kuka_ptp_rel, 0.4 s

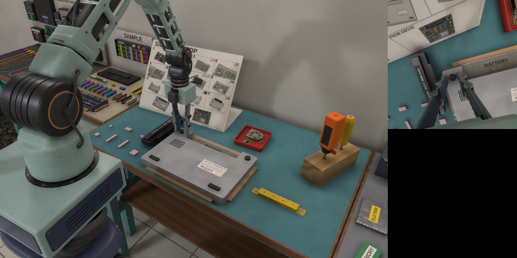R joints -3 52 0 97 1 31 8, 545 23 52, 0 0 -100, -12 -99 0, 30. Torso joints 444. Base. Camera -277 -503 709, 72 41 -56, 49 -87 -2

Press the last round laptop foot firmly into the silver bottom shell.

PTP_REL {A1 0.08, A2 -0.10, A3 0.00, A4 0.07, A5 -0.01, A6 0.08, A7 -0.08}
GRIP(17.1)
